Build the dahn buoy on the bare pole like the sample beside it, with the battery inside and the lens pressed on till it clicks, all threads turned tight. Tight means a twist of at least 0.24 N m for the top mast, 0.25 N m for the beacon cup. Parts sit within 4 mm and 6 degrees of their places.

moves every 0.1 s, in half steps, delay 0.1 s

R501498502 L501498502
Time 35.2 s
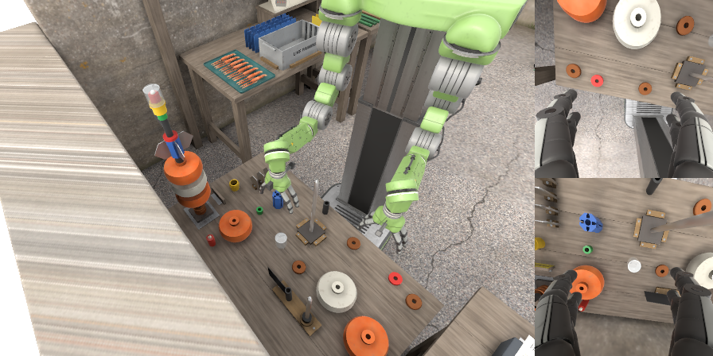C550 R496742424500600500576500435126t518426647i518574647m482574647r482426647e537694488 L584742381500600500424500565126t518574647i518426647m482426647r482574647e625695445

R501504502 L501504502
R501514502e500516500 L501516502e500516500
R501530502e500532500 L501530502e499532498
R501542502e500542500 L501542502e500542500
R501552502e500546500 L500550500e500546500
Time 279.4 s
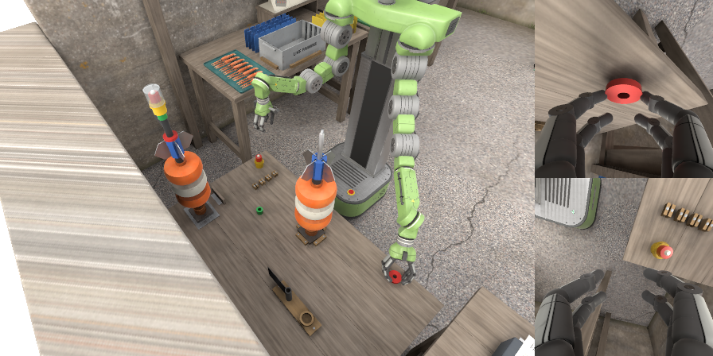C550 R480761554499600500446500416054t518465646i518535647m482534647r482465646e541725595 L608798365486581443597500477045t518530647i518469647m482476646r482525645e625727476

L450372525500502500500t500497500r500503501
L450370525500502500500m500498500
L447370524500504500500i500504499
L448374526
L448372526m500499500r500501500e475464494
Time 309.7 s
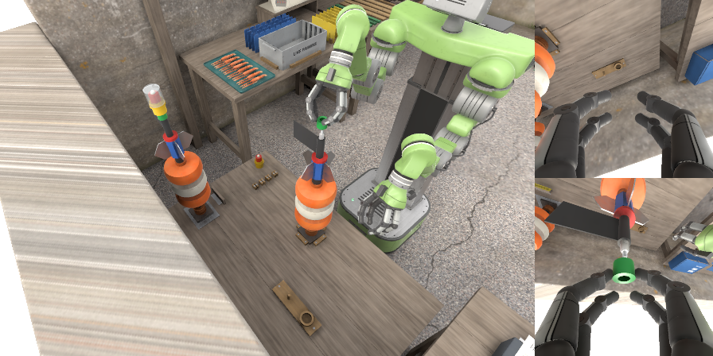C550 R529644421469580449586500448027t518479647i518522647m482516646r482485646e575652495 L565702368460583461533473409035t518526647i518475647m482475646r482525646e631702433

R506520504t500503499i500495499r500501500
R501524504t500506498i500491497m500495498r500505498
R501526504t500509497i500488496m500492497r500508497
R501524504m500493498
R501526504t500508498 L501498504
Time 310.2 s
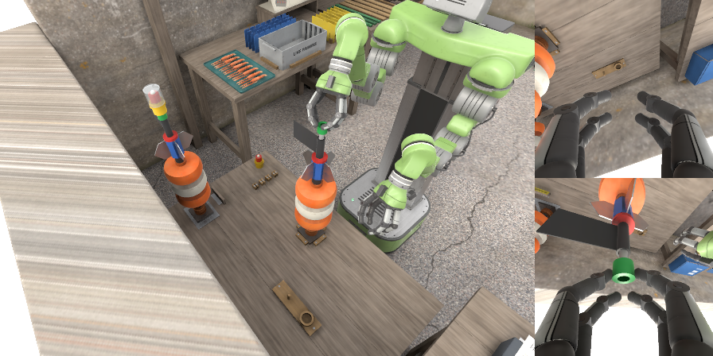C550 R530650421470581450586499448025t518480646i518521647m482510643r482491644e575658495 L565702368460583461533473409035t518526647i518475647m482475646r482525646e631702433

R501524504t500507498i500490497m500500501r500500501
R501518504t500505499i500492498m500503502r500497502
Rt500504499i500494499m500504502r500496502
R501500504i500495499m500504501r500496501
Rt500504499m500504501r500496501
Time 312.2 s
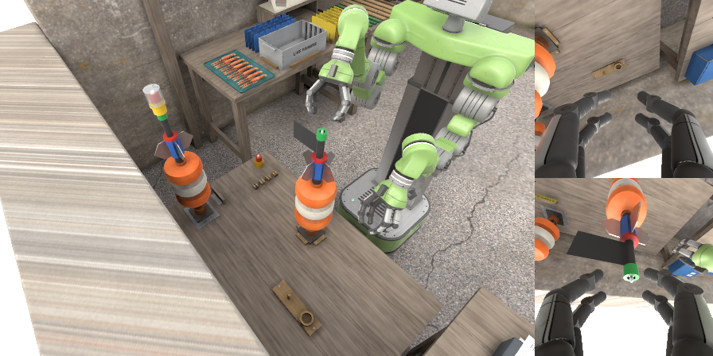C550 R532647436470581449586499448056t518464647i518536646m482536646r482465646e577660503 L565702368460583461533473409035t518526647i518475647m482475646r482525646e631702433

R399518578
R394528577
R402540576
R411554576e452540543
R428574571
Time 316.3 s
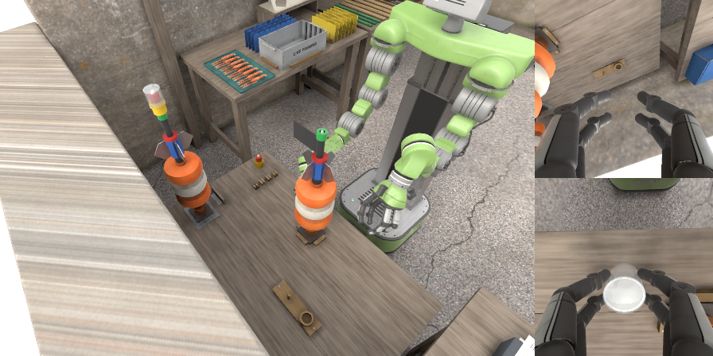C550 R528802464500600500563500422038t518474647i518527646m482527647r482474647e581736520 L565702368460583461533473409035t518526647i518475647m482475646r482525646e631702433

Rt500519493i500474490m500473490r500526490
Rt500514495i500480493m500480493r500520493
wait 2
R496476508
R487456517
R461448540t500514495i500479492m500478492r500522492
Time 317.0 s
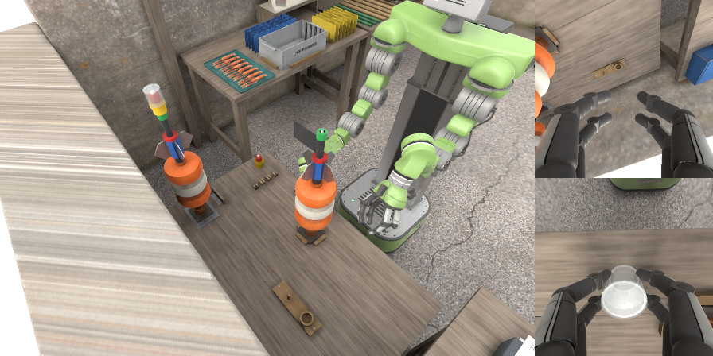C550 R527800465500600500563500422032t519476646i518525646m482524646r482476646e581735521 L565702368460583461533473409035t518526647i518475647m482475646r482525646e631702433

R438448563t500516494i500475491m500475490r500525490
R426448576t499515495i500478492m500478492r500523492
R422452582t499516494i500476491m500476491r500525490
R420456585t499519493i500472489m500473489r500528489
R420460585t500520492i500471488m500471488r500529487
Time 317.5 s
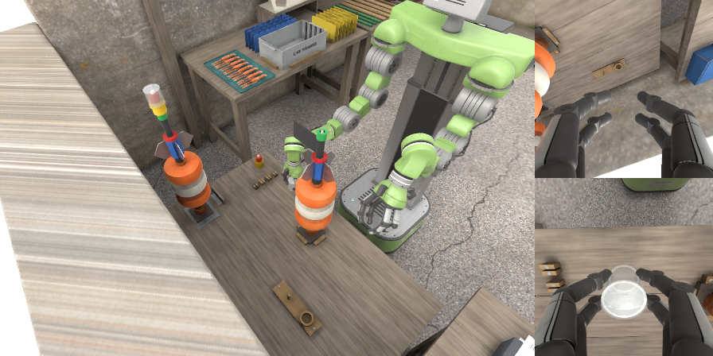C550 R509787483500600499563499422032t519476646i518524646m482524646r482476646e572729527 L565702368460583461533473409035t518526647i518475647m482475646r482525646e631702433

R422470588t500517494i500475490m500475490r500525490
R423478592t500514495i500479492m500479492r500521492
R424484594t499516495i500476491m500476491r500524491
R422484595t499514495i500479492m500479492r500521492e444466527
R422488595t499516495i500476491m500476491r500525491e440462528
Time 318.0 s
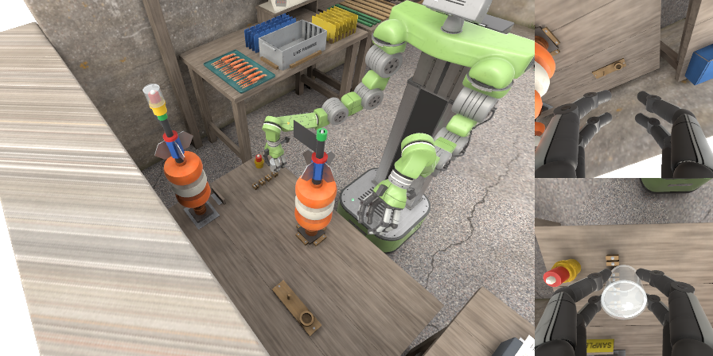C550 R490781505500600499563499422032t519477646i518524646m482524646r482476646e562724533 L565702368460583461533473409035t518526647i518475647m482475646r482525646e631702433

R425490592t500519493i500473489m500473489r500528489
R437500577t500520492i500471488m500471488r500529488
R451506558
R476506532
hold
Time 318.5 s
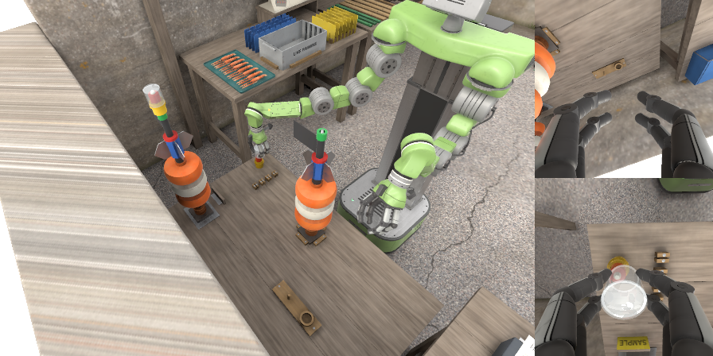C550 R471780527501600500563499422031t519477645i518524645m482524646r482476646e547715540 L564702368460583461533473409035t518526647i518475647m482475646r482525646e631702433

Rt499516494i501475490m501475490r501525490
Rt499512496i501480493m501481493r501520493
Ri501480493m501481493r501520493
Ri501480493m501481493r501520493
Ri501480493m501480493r501520493
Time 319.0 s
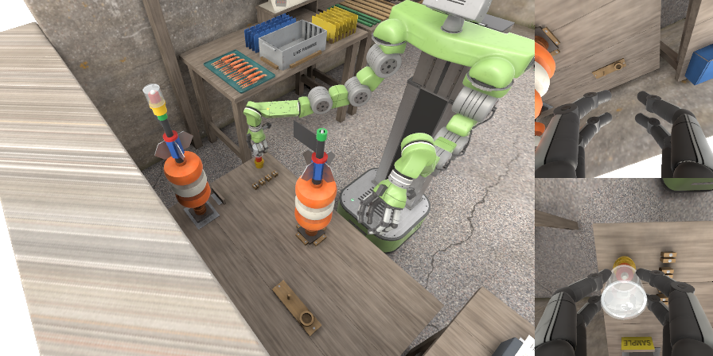C550 R470780528500600500563500422032t519476646i518524646m482524646r482476646e547715541 L565702368460583461533473409035t518526647i518475647m482475646r482525646e631702433

R504498499
hold
hold
hold
R505518496506500504500t499519493i501472489m501472489r501528489
R506538493512500508500t499520492i501470487m501470487r501530487
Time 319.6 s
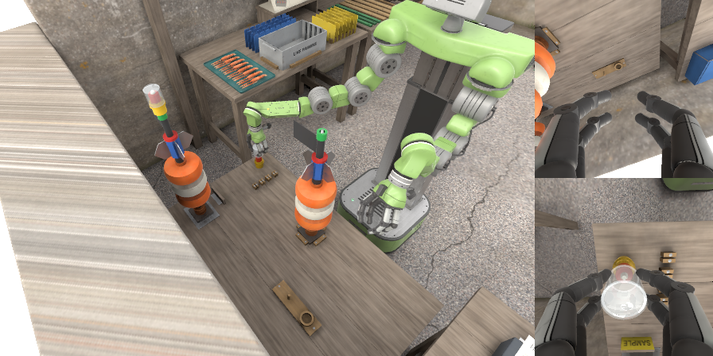C550 R471782528499600501562502422032t519476646i518524646m482524646r482476646e548717540 L565702368460583461533473409035t518526647i518475647m482475646r482525646e631702433

R507546491512500510500t499522491i501468486m501468485r501532485
R506540493510500509500t500521492i501470487m501470487r501530487
R505526496507498506500i501470487m501470487r501530487
R503510501i501470487m501470487r501530487
R501502504
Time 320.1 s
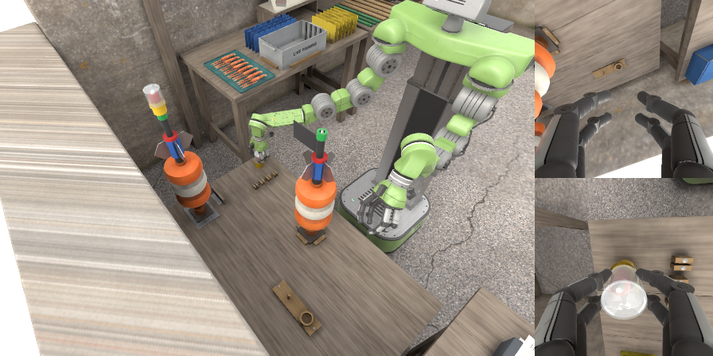C550 R471791526493599509563511423031t519477646i518524645m482524645r482476645e551722538 L565702368460583461533473409035t518526647i518475647m482475646r482525646e631702433

R500500504
R498500505
R498502505
R500504504494500496500
R500504504490500491500
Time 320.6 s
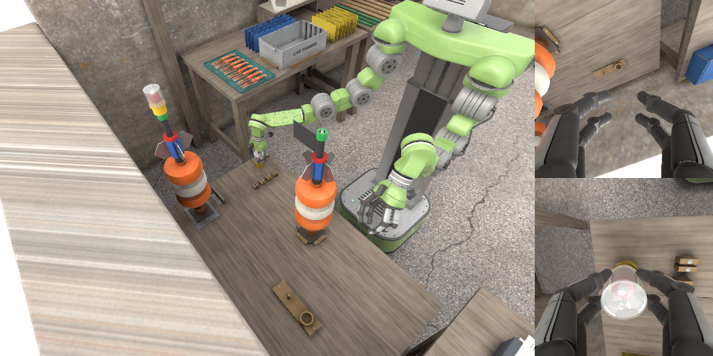C550 R470792528494600507563510423031t519477646i518524645m482524645r482476645e550722538 L565702368460583461533473409035t518526647i518475647m482475646r482525646e631702433

R499502503488500492500
R501504502491500493500
R503510501t499520492i501470487m501470487r501530487
R506518498i501470487m501470487r501530487
R506522498t499522491i501468486m501468486r501532485
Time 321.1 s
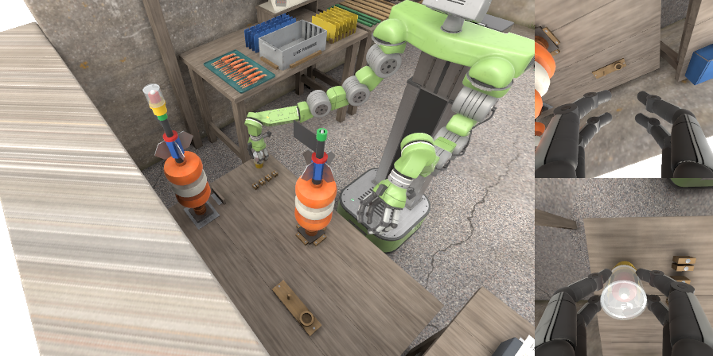C550 R470794528499600501563502422031t519477646i518524645m482523645r482476645e546719540 L565701368460583461533473409035t518526647i518475647m482475646r482525646e631702433

R508528497t499525489i501464483m501465483r501537482
R506530498499500498500t499528487i501461480m501461480r501540479
Rt499530486i500459478m500459478r500542478
R506526500r500541477
hold
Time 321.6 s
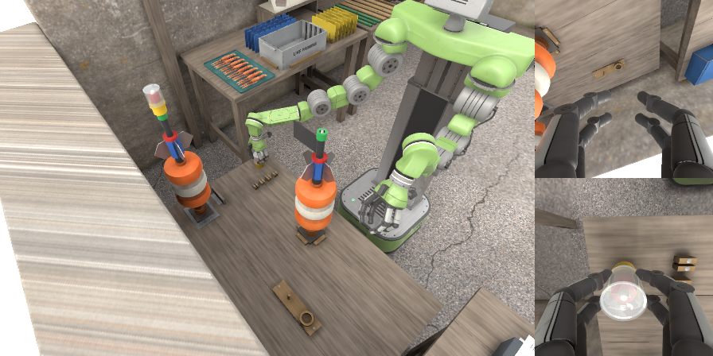C550 R470795528499600501563502422030t519477645i518524645m482523645r482477645e545719540 L565702368459583461533473409035t518526647i518475647m482475646r482525646e630702433

hold
R508512497499500496500t499528487i500461480m500461480r500539480
R509500497t499525489i500464483m500464483r500536482
R508492497t499524490i500466485m500466485r500534484
R506482500t499522491i500468486m500468486r500533486
